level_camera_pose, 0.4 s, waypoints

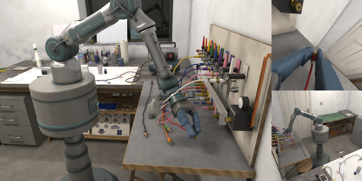R 193 436 617, 24 48 -84, -91 -19 -36, 12. Base. Camera 1363, -2 38 92, 100 4 0
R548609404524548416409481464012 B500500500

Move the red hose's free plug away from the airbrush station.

R550618401521548415407482467009
